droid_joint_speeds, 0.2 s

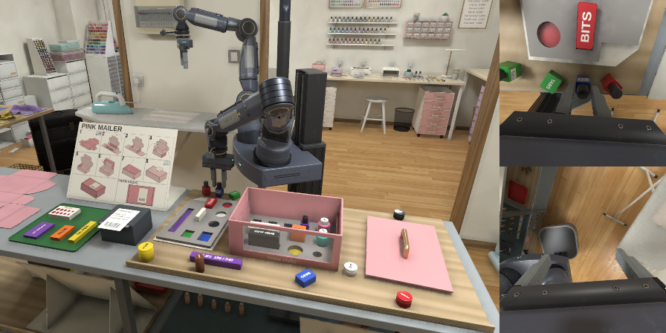R joints 26 -3 24 78 -19 104 -6, 345 -343 433, 0 0 -100, 0 -100 0, 110. L joints -119 -41 -113 136 -74 60 118, 303 233 61, 0 0 -100, 84 -54 0, 28. Torso joints 563. Base. Camera 520 1418 655, -25 -88 -40, -96 27 0

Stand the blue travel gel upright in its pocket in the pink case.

[0.00, 0.00, 0.00, 0.00, 0.00, 0.00, 0.00, 0.00, 0.00, 0.00, 0.00, 0.00, 0.00, 0.00, 0.00, 0.99, 0.000, 0.000, 0.000, 0.00]
